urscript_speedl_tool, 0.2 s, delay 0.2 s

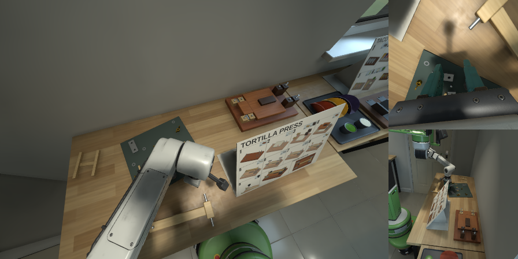R 7 525 74, 0 100 0, -36 0 -93, 42. Base. Head -17 63. Camera 618, 0 89 45, 100 0 0

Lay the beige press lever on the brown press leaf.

speedl(in_tool([0.018, 0.221, 0.004, -0.03, 0.00, -1.01]), a=5)
rq_move(142)
set_base([0.000, 0.000, 0.00])
set_head([0.00, 0.00])
